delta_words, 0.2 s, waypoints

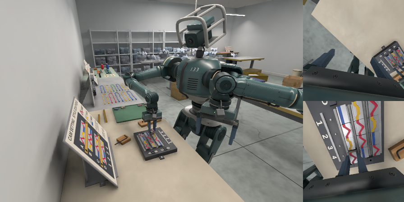R 0 512 786, 0 100 0, -93 0 -37, 21. L 237 341 481, 0 100 0, -82 0 57, 110. Base. Camera 574, 0 38 92, 100 0 0

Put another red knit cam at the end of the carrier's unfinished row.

R down 5 close 9 L right 0 B500500500
